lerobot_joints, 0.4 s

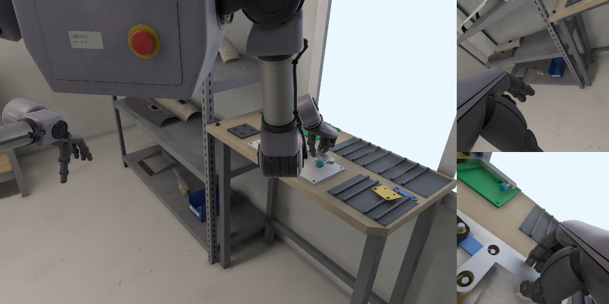R joints 6 6 82 -23 -61 52, 503 -384 44, 3 -1 -100, 72 -69 3, 19, tips 15 30 124, 22 64 125, 5 64 125, -12 43 56, -28 40 51. L joints -59 14 139 -2 -44 16, 180 300 116, 0 0 -100, -100 0 0, 96, tips 15 12 123, 26 -105 124, 5 -106 125, -16 -106 122, -40 -102 103. Torso joints 629. Base. Camera -570 -249 628, 86 14 -49, 16 -99 0
{"right_j1.pos": 5.7, "right_j2.pos": 5.9, "right_j3.pos": 82.5, "right_j4.pos": -23.0, "right_j5.pos": -60.8, "right_j6.pos": 51.6, "right_grip.pos": 20, "right_thumb_x.pos": 14.9, "right_thumb_y.pos": 30.5, "right_thumb_z.pos": 124.0, "right_index_x.pos": 22.0, "right_index_y.pos": 64.3, "right_index_z.pos": 125.5, "right_middle_x.pos": 5.0, "right_middle_y.pos": 64.2, "right_middle_z.pos": 124.9, "right_ring_x.pos": -11.8, "right_ring_y.pos": 42.8, "right_ring_z.pos": 56.0, "right_little_x.pos": -27.7, "right_little_y.pos": 40.2, "right_little_z.pos": 51.0, "left_j1.pos": -59.2, "left_j2.pos": 14.0, "left_j3.pos": 139.5, "left_j4.pos": -2.3, "left_j5.pos": -43.6, "left_j6.pos": 15.6, "left_grip.pos": 100, "left_thumb_x.pos": 15.0, "left_thumb_y.pos": 12.0, "left_thumb_z.pos": 123.1, "left_index_x.pos": 25.9, "left_index_y.pos": -105.4, "left_index_z.pos": 124.4, "left_middle_x.pos": 5.0, "left_middle_y.pos": -106.2, "left_middle_z.pos": 125.3, "left_ring_x.pos": -16.1, "left_ring_y.pos": -106.3, "left_ring_z.pos": 121.7, "left_little_x.pos": -39.7, "left_little_y.pos": -102.0, "left_little_z.pos": 103.2, "t1.pos": 628.7, "forward.pos": 0.0, "left.pos": 0.0, "turn_left.pos": 0.0}

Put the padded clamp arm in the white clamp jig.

{"right_j1.pos": 5.7, "right_j2.pos": 6.0, "right_j3.pos": 81.9, "right_j4.pos": -22.9, "right_j5.pos": -59.9, "right_j6.pos": 51.7, "right_grip.pos": 4, "right_thumb_x.pos": 18.9, "right_thumb_y.pos": 62.7, "right_thumb_z.pos": 109.7, "right_index_x.pos": 21.0, "right_index_y.pos": 46.1, "right_index_z.pos": 119.1, "right_middle_x.pos": 5.0, "right_middle_y.pos": 47.9, "right_middle_z.pos": 116.9, "right_ring_x.pos": -11.6, "right_ring_y.pos": 42.4, "right_ring_z.pos": 56.0, "right_little_x.pos": -27.6, "right_little_y.pos": 40.3, "right_little_z.pos": 51.1, "left_j1.pos": -59.2, "left_j2.pos": 14.0, "left_j3.pos": 139.5, "left_j4.pos": -2.3, "left_j5.pos": -43.6, "left_j6.pos": 15.6, "left_grip.pos": 100, "left_thumb_x.pos": 15.0, "left_thumb_y.pos": 12.0, "left_thumb_z.pos": 123.1, "left_index_x.pos": 25.9, "left_index_y.pos": -105.4, "left_index_z.pos": 124.4, "left_middle_x.pos": 5.0, "left_middle_y.pos": -106.2, "left_middle_z.pos": 125.3, "left_ring_x.pos": -16.1, "left_ring_y.pos": -106.3, "left_ring_z.pos": 121.7, "left_little_x.pos": -39.7, "left_little_y.pos": -102.0, "left_little_z.pos": 103.2, "t1.pos": 628.8, "forward.pos": 0.0, "left.pos": 0.0, "turn_left.pos": 0.0}
